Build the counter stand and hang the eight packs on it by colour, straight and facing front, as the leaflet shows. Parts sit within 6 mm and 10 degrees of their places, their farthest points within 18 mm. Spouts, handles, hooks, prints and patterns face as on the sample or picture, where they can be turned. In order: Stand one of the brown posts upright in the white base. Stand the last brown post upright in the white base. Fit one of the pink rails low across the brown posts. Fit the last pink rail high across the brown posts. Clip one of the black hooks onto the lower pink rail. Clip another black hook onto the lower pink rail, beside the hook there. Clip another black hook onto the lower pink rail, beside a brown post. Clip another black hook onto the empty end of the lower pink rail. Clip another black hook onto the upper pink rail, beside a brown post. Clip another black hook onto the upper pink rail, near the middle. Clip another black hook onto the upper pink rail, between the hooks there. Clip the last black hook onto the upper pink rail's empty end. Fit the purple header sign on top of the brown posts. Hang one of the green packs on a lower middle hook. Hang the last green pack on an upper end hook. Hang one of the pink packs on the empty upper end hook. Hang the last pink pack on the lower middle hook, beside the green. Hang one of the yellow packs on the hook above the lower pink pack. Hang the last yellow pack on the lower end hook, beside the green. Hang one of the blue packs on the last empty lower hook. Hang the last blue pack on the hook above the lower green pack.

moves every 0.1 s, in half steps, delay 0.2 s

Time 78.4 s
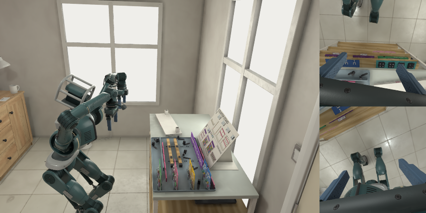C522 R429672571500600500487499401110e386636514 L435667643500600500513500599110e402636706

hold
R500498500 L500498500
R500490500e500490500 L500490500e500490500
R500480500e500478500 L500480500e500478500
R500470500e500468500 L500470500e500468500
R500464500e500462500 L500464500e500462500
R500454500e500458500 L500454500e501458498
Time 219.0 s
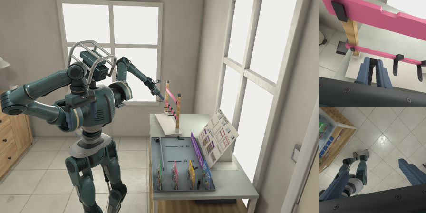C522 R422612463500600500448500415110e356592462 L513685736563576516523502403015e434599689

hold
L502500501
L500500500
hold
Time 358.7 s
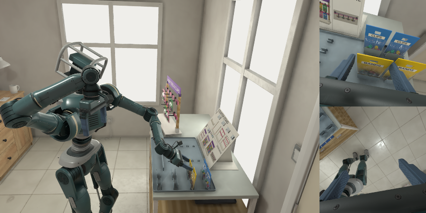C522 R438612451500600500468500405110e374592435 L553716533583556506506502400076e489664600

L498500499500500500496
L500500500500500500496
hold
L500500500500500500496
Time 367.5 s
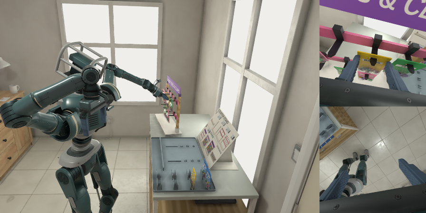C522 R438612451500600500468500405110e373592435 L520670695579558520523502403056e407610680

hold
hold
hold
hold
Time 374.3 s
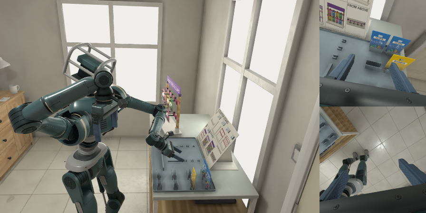C522 R451612442500600500468500405110e387592426 L540704531583556509509502400078e504661600

L514518428498504499500
L512516438
L509512458
L506508476
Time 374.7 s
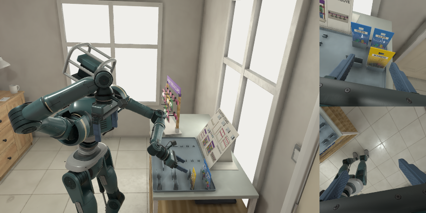C522 R451612442500600500468500405110e387592426 L543708515583555507507501400078e502663585

L502504489500502500500
hold
hold
hold
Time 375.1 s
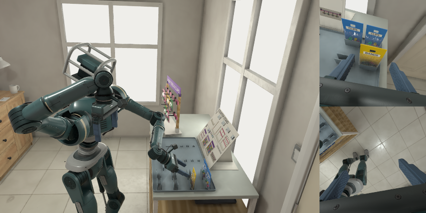C522 R451612442500600500468500405110e387592426 L544709512583555506506502400078e501664582

L504502501501500503500
L511504502500500507500
L521510502500500512500
L529516503498500513500
L534522503499500509500
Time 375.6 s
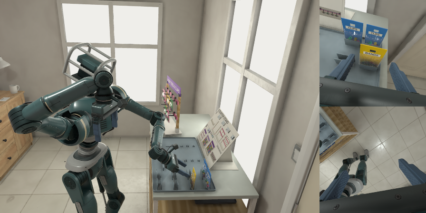C522 R451612442500600500468500405110e387592426 L545709512581558506506502400078e501663582

L536524504499500504500
L529520503
L521514502
L513508502
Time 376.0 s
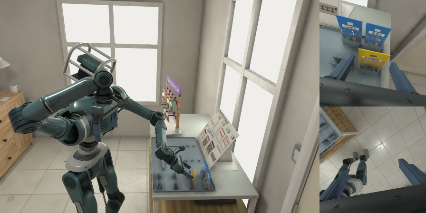C522 R451612442500600500468500405110e387592426 L553714513577563506506502400078e501664582

L509504501
hold
hold
L500500500500500500496
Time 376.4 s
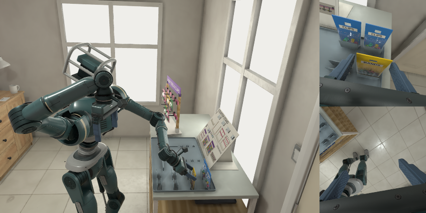C522 R451612442500600500468500405110e387592426 L555716513578563506506502400078e501664582

hold
L500500500500500500496
hold
L500500500500500500496
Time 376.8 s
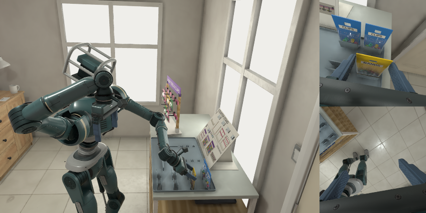C522 R451612442500600500468500405110e387592426 L555716513578563506506502400071e501664582

hold
hold
L500500500500500500496
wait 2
L500492500500500500506
L500480500
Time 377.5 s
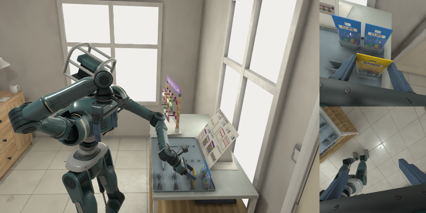C522 R451612442500600500468500405110e387592426 L555716513578563506506502400069e501664582

L500462500e511476505
L499450502
L497446515
L492448533
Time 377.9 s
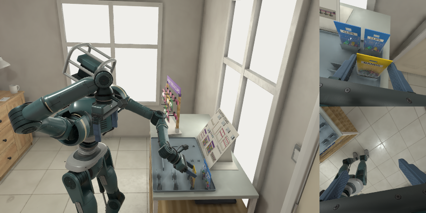C522 R451612442500600500468500405110e387592426 L555709513578563506506502400069e502660583

L485462559500498500500
L478480581
L472494597501498498500
L471500606501496498500
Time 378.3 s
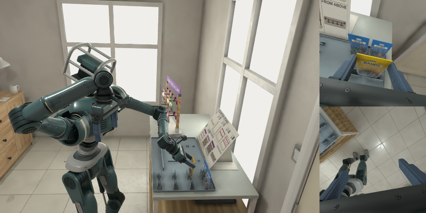C522 R451612442500600500468500405110e387592426 L552701524578563506507502400069e505657595

L472502608
L471502610
L468502611500496500500
L469502609501496498500
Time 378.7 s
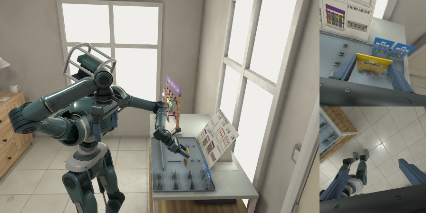C522 R451612442500600500468500405110e387592426 L546700547578562507508502400069e503656617

L472502608
L471502610500496500500
L472502608500496500500e444472597
L474504609e433468595
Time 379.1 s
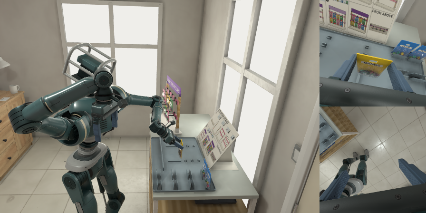C522 R451612442500600500468500405110e387592426 L539700570578562509510501401069e494654639

L481506609501498498500e425468589
L485510610501496498500e419464583
L487510611e410464575
L487510611e404460566
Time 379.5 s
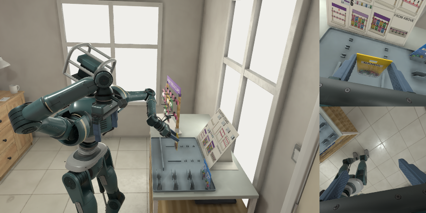C522 R451612442500600500468500405110e387592426 L535701594578561511512502401069e478647658

L484508612501498498500
L480506611501496498500
L473502607
L469498606500498500500
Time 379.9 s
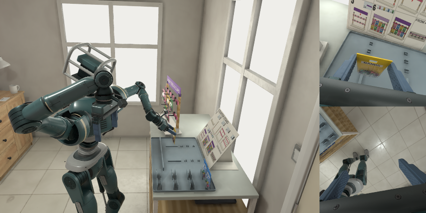C522 R451612442500600500468500405110e387592426 L531703617579561512514502401069e458637671

L462496605500498500500
L458492604501496498500e395452510
L454490604
L455490602
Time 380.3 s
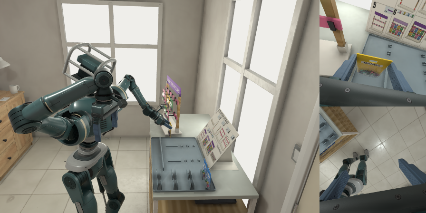C522 R451612442500600500468500405110e387592426 L523702640578560514516502401069e436626675

L456494603500498500500
L461496603500496500500
L466496607501496498500
L467498608
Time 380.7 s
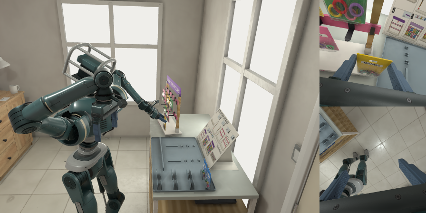C522 R451612442500600500468500405110e387592426 L514701662578560515517502402069e417618673

L469500609498498499500
L469500609498496499500
L469500609
L470500607501498498500
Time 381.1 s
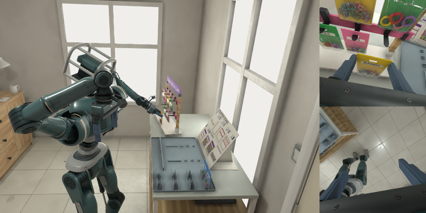C522 R451612442500600500468500405110e387592426 L507700685579559516519501402069e406620670

L470500607501498498500
L471500610
L470500607500496500500e504530505
L475500603
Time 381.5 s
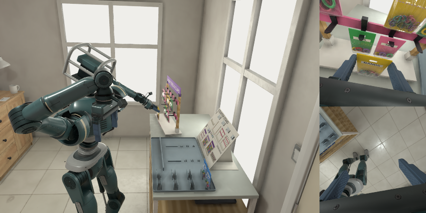C522 R451612442500600500468500405110e387592426 L500701708579559517520501402069e400628670

L487500592501498498500
L502500578501498498500
L520502556
L532502535502498501500
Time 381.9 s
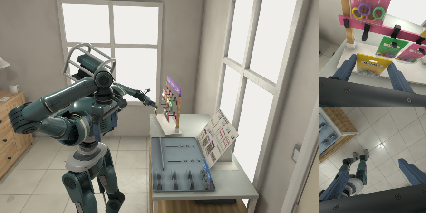C522 R451612442500600500468500405110e387592426 L497701728579558518522501402069e405635672

L531500518
L522500507
L511500502
hold
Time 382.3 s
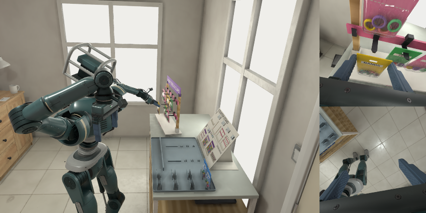C522 R451612442500600500468500405110e387592426 L503701733579559519523502403069e412637674

hold
L503500502
L506500502
L512500503
L517500504
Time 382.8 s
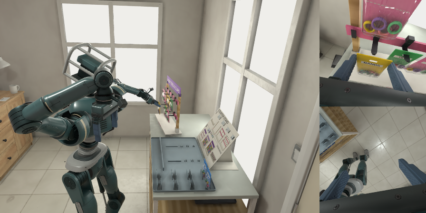C522 R451612442500600500468500405110e387592426 L504701733579559519523502403069e413637674

L521502504
L520504506
L518504505
L517504504
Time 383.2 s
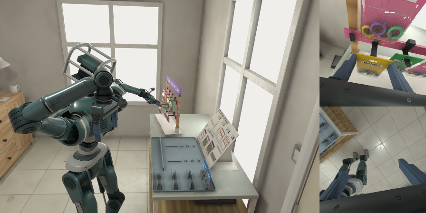C522 R451612442500600500468500405110e387592426 L508701734579559519523502403069e417638675

L512504503
L506504502
L502502501
hold
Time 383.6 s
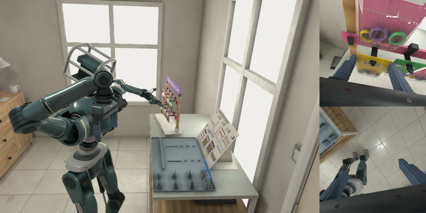C522 R451612442500600500468500405110e387592426 L511702735579559519523502403069e420639675

hold
hold
L500500500498500499510
L500500500498500499505
hold
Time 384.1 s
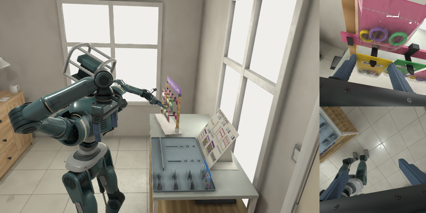C522 R451612442500600500468500405110e387592426 L511702735579559519523502403070e420639675

hold
hold
hold
L494500498
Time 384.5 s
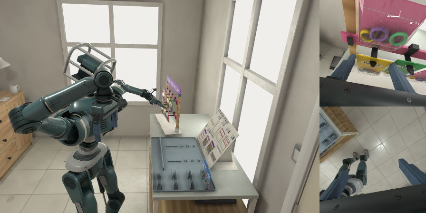C522 R451612442500600500468500405110e387592426 L511702735579558519523501403074e420639675

L483498496
L481496497
L491498496
L498500499
